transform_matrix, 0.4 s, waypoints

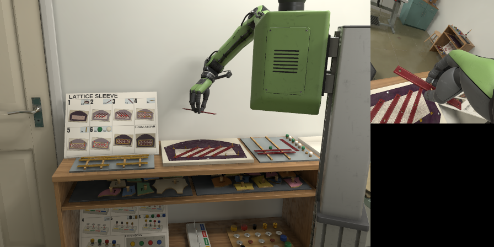R 430 -420 217, 4 11 -99, 33 94 12, 15, tips 15 31 125, 24 60 126, 6 61 126, -10 40 63. Base. Camera -23 891 548, 35 -89 -27, -93 -37 0
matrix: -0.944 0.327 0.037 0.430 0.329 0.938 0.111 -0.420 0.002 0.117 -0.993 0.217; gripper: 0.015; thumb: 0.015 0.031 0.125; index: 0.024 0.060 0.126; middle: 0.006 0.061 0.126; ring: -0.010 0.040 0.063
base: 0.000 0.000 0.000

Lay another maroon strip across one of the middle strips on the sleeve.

matrix: -0.945 0.324 0.033 0.431 0.326 0.938 0.121 -0.419 0.008 0.125 -0.992 0.123; gripper: 0.000; thumb: 0.016 0.036 0.124; index: 0.024 0.058 0.125; middle: 0.006 0.060 0.125; ring: -0.010 0.040 0.064
